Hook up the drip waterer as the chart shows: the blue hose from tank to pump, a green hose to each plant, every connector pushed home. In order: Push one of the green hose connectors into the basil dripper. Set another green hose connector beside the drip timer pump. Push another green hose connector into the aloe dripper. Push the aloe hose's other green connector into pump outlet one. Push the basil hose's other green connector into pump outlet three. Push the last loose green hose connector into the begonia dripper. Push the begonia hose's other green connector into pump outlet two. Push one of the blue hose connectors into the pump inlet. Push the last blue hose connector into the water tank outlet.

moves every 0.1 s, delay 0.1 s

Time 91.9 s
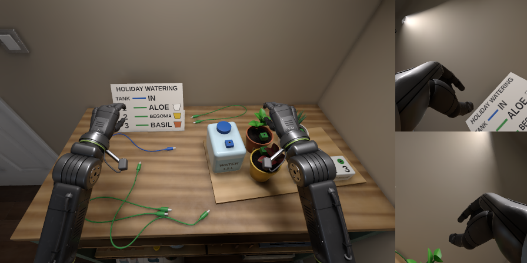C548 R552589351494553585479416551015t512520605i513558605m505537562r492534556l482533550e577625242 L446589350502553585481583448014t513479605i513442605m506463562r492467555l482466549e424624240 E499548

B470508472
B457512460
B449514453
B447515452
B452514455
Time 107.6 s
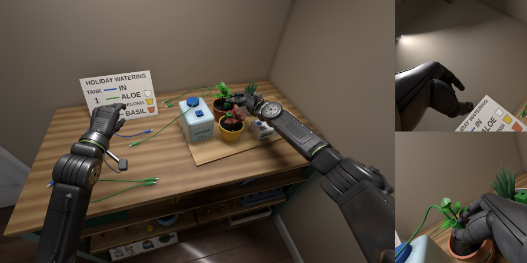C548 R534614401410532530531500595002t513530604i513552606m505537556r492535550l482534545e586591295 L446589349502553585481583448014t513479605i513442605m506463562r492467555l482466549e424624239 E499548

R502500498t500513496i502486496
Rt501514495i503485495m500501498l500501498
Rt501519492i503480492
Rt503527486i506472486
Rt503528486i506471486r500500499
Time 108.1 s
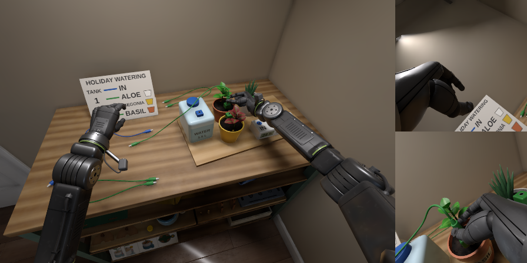C548 R534614401410532530531500595002t514531604i513551606m505538553r492536548l482535543e586591295 L446589349502553585481583448014t513479605i513442605m506463562r492467555l482466549e424624239 E499548

Ri506471485
hold
hold
R500501498502500499500
R500503498504500499500
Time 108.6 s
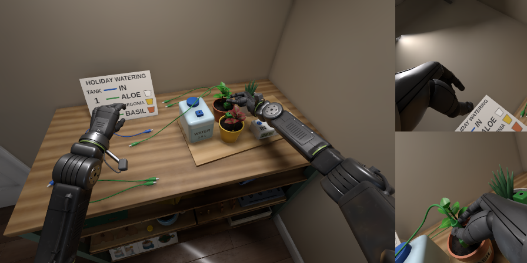C548 R534614401410532530531500595001t514531604i513551606m505538553r492536547l481535543e586591294 L446589349502553585481583448014t513479605i513442605m506463562r492467555l482466549e424624239 E499548

R500504498505500498500
R501505498
R500504498502500499500
hold
hold
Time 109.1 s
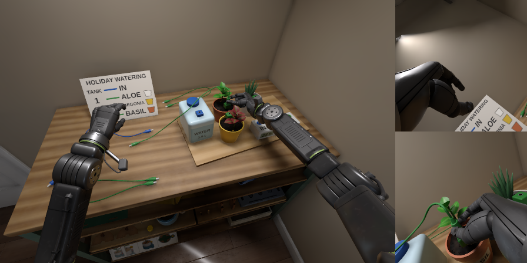C548 R534615401411532531531495595001t515532604i513551606m505538553r492536547l481535543e585594294 L446589350502553585481583448014t513479605i513442605m506463562r492467555l482466549e424624240 E499548

hold
R500503498501500499500
R500504498503500499500t500527486m500500499
R500506498
R500506498
R499506498501500499500
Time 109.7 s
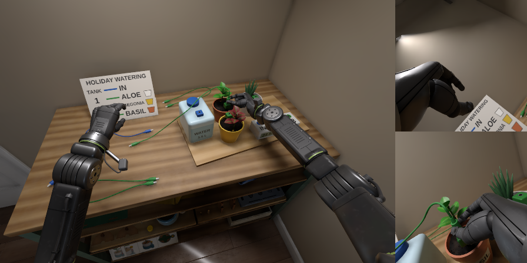C548 R534616401411532532531492595000t515532604i513551606m505538553r492536547l481535543e583595293 L446589350502553585481583448014t513479605i513442605m506463562r492467555l482466549e424625240 E499548

hold
hold
hold
R500506499
R499507499
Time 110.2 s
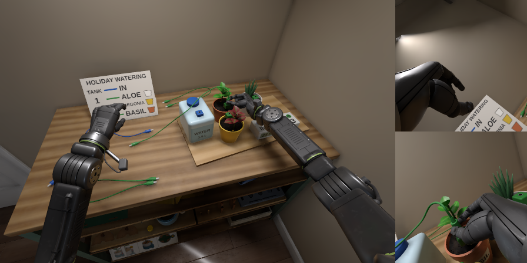C548 R534616401411532533531490594000t515532604i514552606m505538552r492536547l481535543e583596293 L446589350502553585481583448014t513479605i513442605m506463562r492467555l482466549e425625240 E499548

hold
Rt498526487i505470485
hold
hold
R500508499
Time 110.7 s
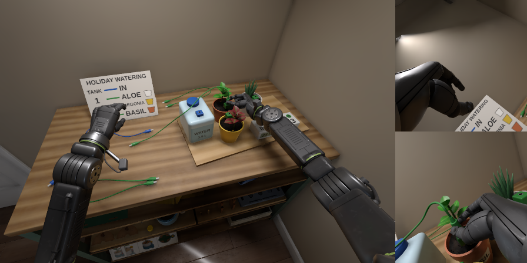C548 R534616401411531533531490594000t516532604i514552606m505538552r492536547l481535543e582597293 L446589350502553585481583448014t513479605i513442605m506463562r492467555l482466549e425625240 E499548

R500509499
R500510499
R500508499
R500508498
hold
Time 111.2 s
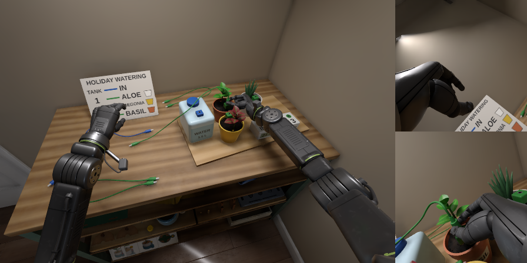C547 R534618401411531533531490594000t516532604i514552606m505538552r492536547l481535543e581597293 L446589350502553585481583448014t513479605i513442605m506463562r492467555l482466549e425625240 E499548

Rt500525487i505469484
hold
hold
hold
R499504499497500501500t499513495i502483494
R499502499494500501500t499500500i500499500
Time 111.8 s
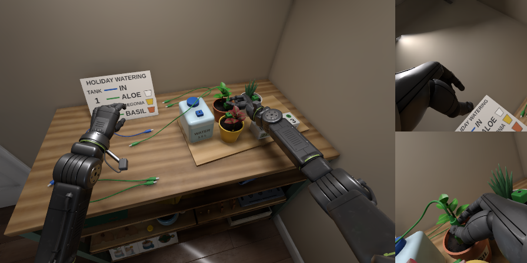C547 R534618401411531533531490594000t518532603i514552606m505538552r492536547l481535543e581598293 L446589350502553585481583448014t513479605i513442605m506463562r492467555l482466549e425625240 E499548

R499499499492499502500t499500500i500499500
R499497499492499502500t499501500
R500494499
R500494499497500501500
R500496498t500503499
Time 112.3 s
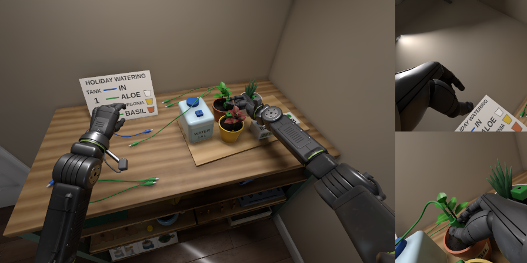C548 R534618400410532530531499595004t518530604i514554607m505538552r492536547l481535543e584594293 L446589349502553585481583448014t513479605i513442605m506463562r492467555l482466549e424624239 E499547

Rt501500499i500500499
Rt500495499i500504498m500499502r500500501l500500501
R500499499t497493500i499503498m500499506r500497503l500500503
Rt496493500m500498506r500498505l500499503
R501499498t496496501i499500500m500499506r500499503l501498505
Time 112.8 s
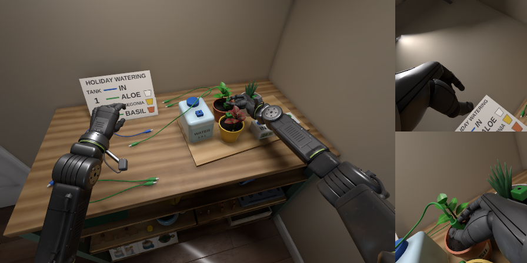C548 R534617400410532529531500595008t517527604i514556605m505537554r492535548l481535544e585593294 L446589349502553585481583448014t513479605i513442605m506463562r492467555l482466549e424624239 E499548

R505496497m500500502r500500502l501499503
R510492495t499497501i500501501m500500502r500499502
R518484493m500500502r500500502l500500501e521489496
R523476491r500500502l500500501
R522464491m500500502l500500501
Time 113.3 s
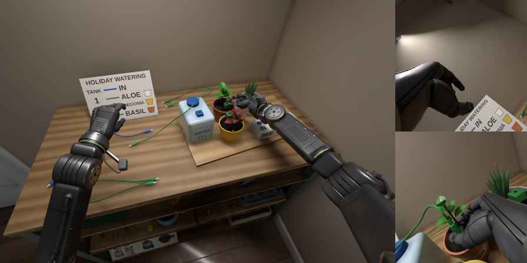C548 R537615400410532530531500595014t513521605i513558606m506536560r492533553l482533548e588592293 L446589349502553585481583448014t513479605i513442605m506463562r492467555l482466549e424624239 E499547

R516452492r500500502l500500501
R509443495
R504439497
R501442498e517456505
R500449498e513460503
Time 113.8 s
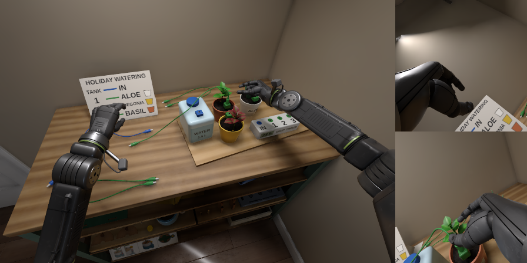C548 R543597398410532530531500595015t513520605i513558606m506536562r492533555l482533550e600578292 L446589349502553585481583448014t513479605i513442605m506463562r492467555l482466549e424624239 E499548

R500464498e507474503
hold
hold
hold
R499499498
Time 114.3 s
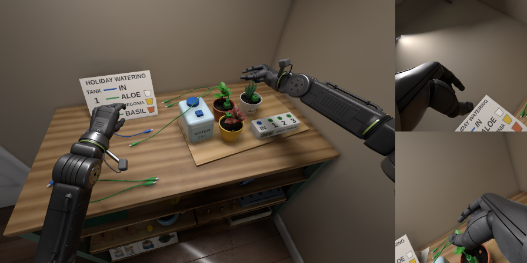C548 R543584398410532530531500595015t513520605i513558606m506536562r492533555l482533550e604568293 L446589349502553585481583448014t513479605i513442605m506463562r492467555l482466549e424624239 E499548

hold
B501500505
B504501519
B508502537
B511503551
B512503557
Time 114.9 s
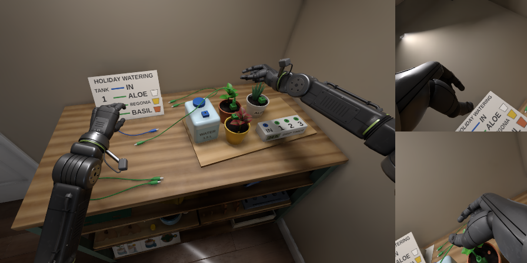C547 R543584398410532529531500595015t513520605i513558606m506536562r492533555l482533550e603568294 L446588350502553585481583448014t513479605i513442605m506463562r492467555l482466549e423625240 E499548

B512502553
B509502540
B505501522
hold
hold
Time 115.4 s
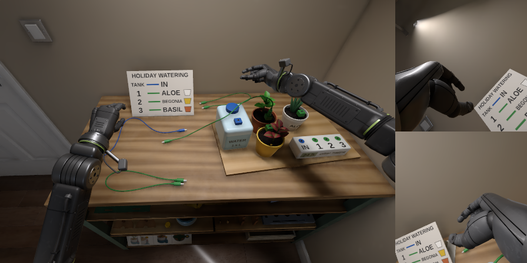C548 R543584397410532529531501595015t513520605i513558606m506536562r492533555l482533550e604568292 L447589349502553585481583448014t513479605i513442605m506463562r492467555l482466549e425624238 E499547

hold
hold
hold
hold
hold
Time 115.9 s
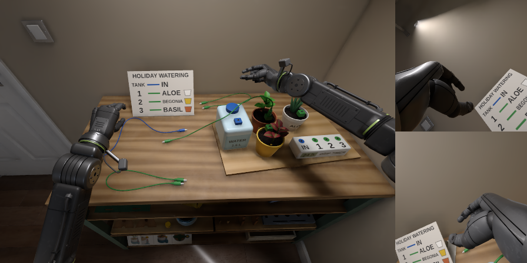C548 R543584398410532529531500595015t513520605i513558606m506536562r492533555l482533550e604568293 L446589349502553585481583448014t513479605i513442605m506463562r492467555l482466549e424624239 E499548

hold
R489498488501497495500
R478498478502495489500
R467497466503492483500
R462496459503490480500
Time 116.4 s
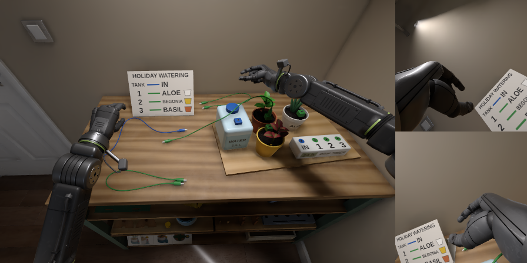C548 R541584395411536528529498596015t513520605i513558606m506536562r492533555l482533550e605565293 L446589349502553585481583448014t513479605i513442605m506463562r492467555l482466549e424624239 E499548

R459496455503489478500
R457496454503489477500
R456496454504488477500
R456496454504488477500
R455497454504488477500
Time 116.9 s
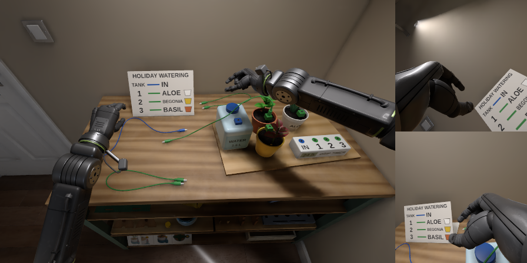C548 R525584378422560518513488598015t513520605i513558606m506536562r492533555l482533550e607560292 L446589349502553585481583448014t513479605i513442605m506463562r492467555l482466549e424624239 E499548

R455497453503488477500
R455498453503488477500e483484516
R456499454503488477500e480481518
R456503455504488477500e474481521
R457509456504488477500
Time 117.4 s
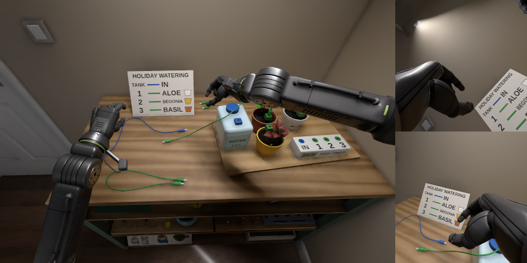C548 R508584360442581511492482598015t513520605i513558606m506536562r492533555l482533550e602555296 L446589349502553585481583448014t513479605i513442605m506463562r492467555l482466549e424624239 E499548

R460519458503488477500
R463527461503488477500
R467537466503488477500
R472544471504488477500
R477550476504489477500e460506517
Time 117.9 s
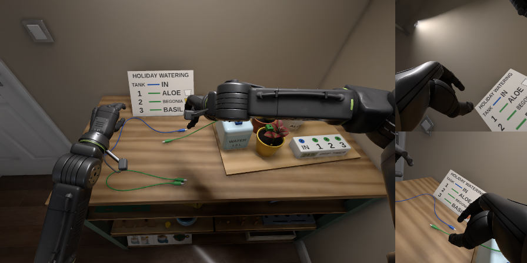C548 R493592344469595508471483594015t513520605i513558606m506536562r492533555l482533550e589551305 L446589349502553585481583448014t513479605i513442605m506463562r492467555l482466549e425624240 E499548

R481554480504489477500e458508515
R484556483504489477500e457510513
R486557485503489477500e457513511
R487557487503489478500
R488555488503489479500
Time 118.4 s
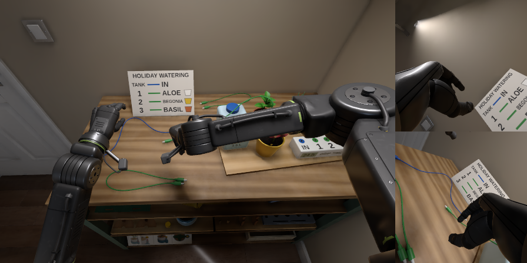C548 R486614336499599510452490587015t513520605i513558606m506536562r492533555l482533550e572555311 L446588349502553585481583448014t513479605i513442605m506463562r492467555l482466549e425624240 E499547

R491548490503491483500
R494539492503493488500
R497525494502496493500
R499513497
hold
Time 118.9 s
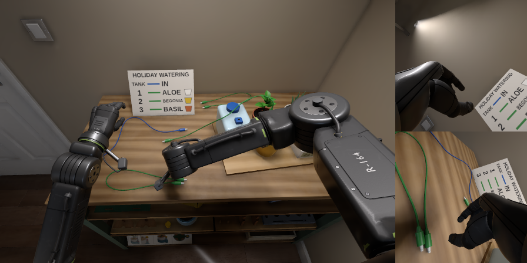C548 R483632333520597515441499581015t513520605i513558606m506536562r492533555l482533550e560562312 L447588349502553585481583448014t513479605i513442605m506463562r492467555l482466549e425624240 E499548

hold
hold
hold
R507509494e503503499
R513519490e507508498
R516527487
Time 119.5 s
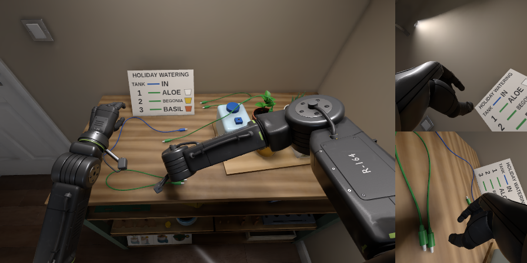C548 R484634333521597516441500580015t513520605i513558606m506536562r492533555l482533550e559563312 L446588349502553585481583448014t513479605i513442605m506463562r492467555l482466549e425624240 E499548

R515530488
R511526491
R506522495
R503515498
R501510499
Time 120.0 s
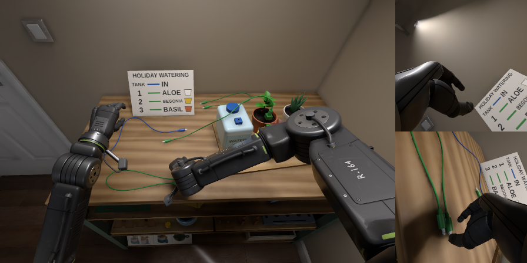C548 R488645329521597516441500580015t513520605i513558606m506536562r492533555l482533550e561569311 L446588349502553585481583448014t513479605i513442605m506463562r492467555l482466549e424624240 E499548

R500505499
R500502500
R499500501
R499500504
R498499507
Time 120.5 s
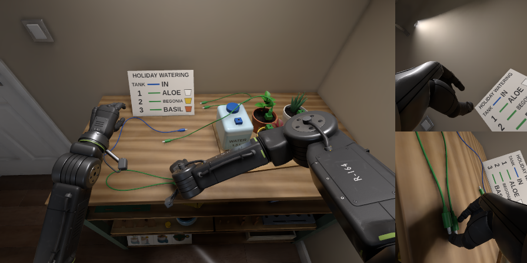C548 R488648329521597516441500580015t513520605i513558606m506536562r492533555l482533550e561571311 L446588349502553585481583448014t513479605i513442605m506463562r492467555l482466549e425624240 E499548

R498499510
R498499514e495496501
R497500517
R497500518
R496499518
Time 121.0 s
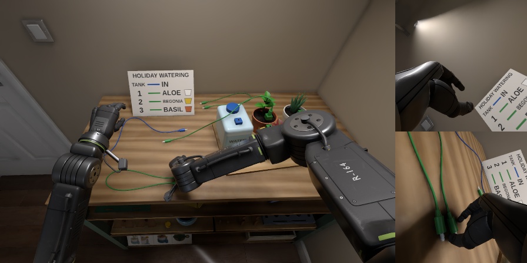C548 R487648334521597515441500580015t513520605i513558606m506536562r492533555l482533550e560571311 L446589349502553585481583448014t513479605i513442605m506463562r492467555l482466549e425624240 E499548

R498498512
R500496505t500501499i499501499
R502488498
R502479493
R495466486e502480504
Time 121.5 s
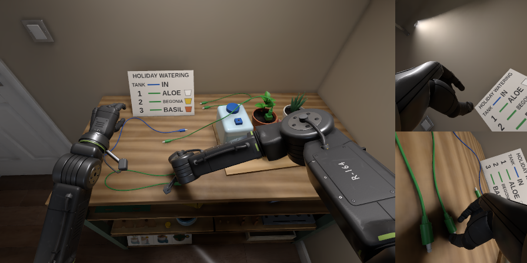C548 R486647338521597515441500580014t513521604i513558605m506536562r492533555l482533550e559570311 L446589349502553585481583448014t513479605i513442605m506463562r492467555l482466549e425624239 E499548

R489459481e495476505
R489466484i500500501
hold
R498492495
R500497498
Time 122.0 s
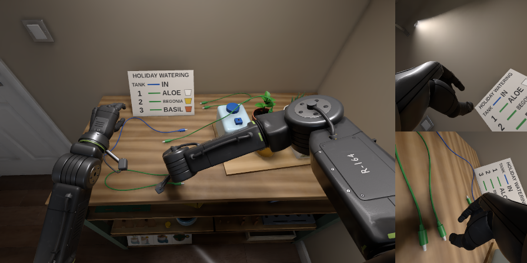C548 R484634333521597516441499580014t513521604i512559606m506536562r492533555l482533550e559562313 L447589349502553585481583448014t513479605i513442605m506463562r492467555l482466549e425624240 E499548

hold
hold
hold
R500503500499506501500
R501507501499512502500
R501510502499517503500
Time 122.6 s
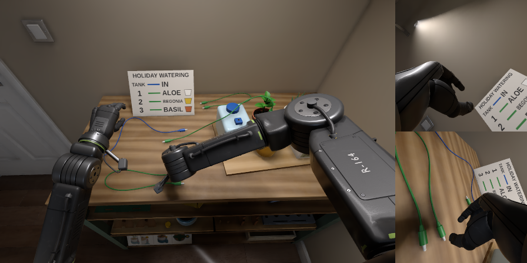C548 R483634333521597515442500581014t513521604i512559606m506536562r492533555l482533550e558562312 L446588349502553585481583448014t513479605i513442605m506463562r492467555l482466549e425624240 E499548

R501511503499519503500
R501511503499520503500e487512498
R501511503499520502500e484508498
R500511503499520502500e482501499
R501511503499519503500e481497500
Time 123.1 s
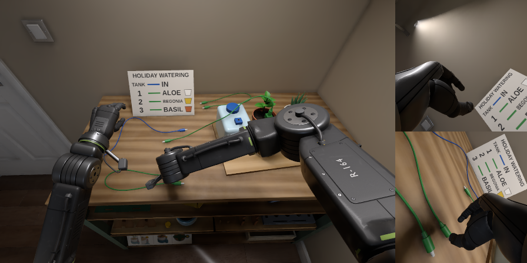C548 R483639334520598508464500593014t513521604i512559606m506536562r492533555l482533550e554567312 L446588349502553585481583448014t513479605i513442605m506463562r492467555l482466549e425624240 E499548

R501513501500514502500e483497500
R501514500e487498500
R501515500
R501514499
R501512499
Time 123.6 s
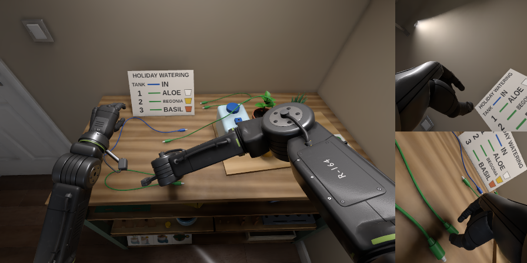C548 R483644335519598504481500598014t513521604i512559606m506536562r492533555l482533550e548567311 L447588349502553585481583448014t513479605i513442605m506463562r492467555l482466549e425624240 E499548

R501510499
hold
hold
hold
Rt500501501i500495500
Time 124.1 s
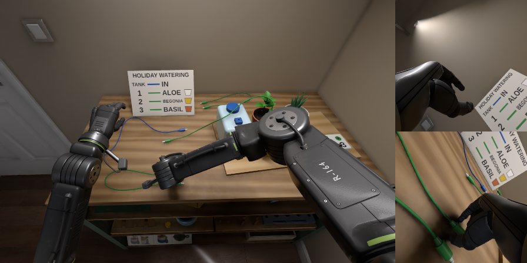C548 R483648335519598504481500598014t513521604i512559606m506536562r492533555l482533550e547569311 L446588349502553585481583448014t513479605i513442605m506463562r492467555l482466549e425624240 E499548

Rt500507501i501493500
Rt500509500
Rt500505500i501492500
R501501499t500502499i500496499
Rt501512496i502485495m500500499r500501499
R501500499t502522491i504476489m500500497r500500498l501500498
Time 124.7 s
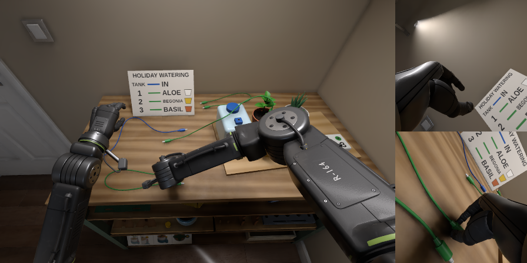C548 R483648335519598504481500598005t513527605i513552606m506536562r492533555l482533550e547569311 L446588349502553585481583448014t513479605i513442605m506463562r492467555l482466549e425624240 E499548

R501497499t503526488i505474487r500500497
R501492499t503527487i505473486m500500497
R501486499t503523490i503477489m500500497r500500498l500500498
R501479499t503514495i502484494r500500498e503485503
R501472499t502510497i501489496m500500497r500500498l500500498e501476504
